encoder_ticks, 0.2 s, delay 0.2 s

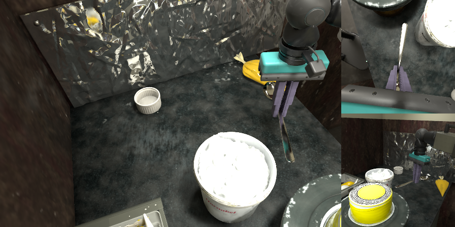R joints -29 95 82 3 -94 -84, 571 301 127, -2 4 -100, 92 38 0, 9. Torso joints 676. Camera 560 791 646, 39 -54 -75, -88 -47 -12
1721,3125,82,2079,975,1097,9,676

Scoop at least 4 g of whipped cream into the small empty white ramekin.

1716,3221,102,2200,922,1243,0,676
